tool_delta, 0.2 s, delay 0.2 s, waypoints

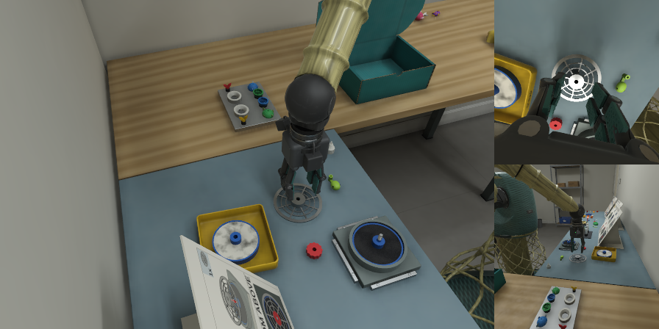R 102 626 529, 1 100 0, 96 -1 28, 49. Camera 696, -2 73 69, 100 3 0

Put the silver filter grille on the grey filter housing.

R503499523501501500503
